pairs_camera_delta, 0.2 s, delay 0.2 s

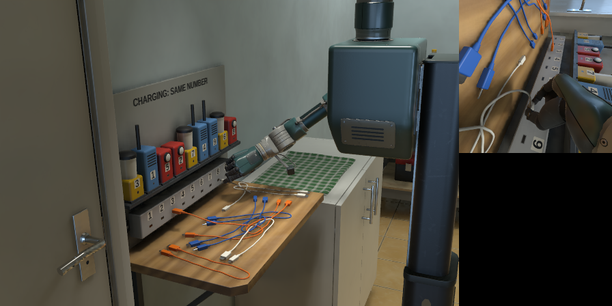R -4 87 1632, -66 48 58, -52 27 -81, 5, tips 20 33 123, 16 60 125, 6 46 62, -10 43 56, -22 42 51. Base. Camera 625, -3 -96 -29

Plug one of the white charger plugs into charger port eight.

position x=+1 y=-1 z=-1 grip=-5 thumb thumb_x=-2 thumb_y=+6 thumb_z=-1 index index_x=+1 index_y=-8 index_z=-2 middle middle_x=+0 middle_y=+0 middle_z=+1 ring ring_x=+0 ring_y=+0 ring_z=+0 little little_x=+0 little_y=+0 little_z=+0 | base forward=+0 left=+0 turn_left=+0.0
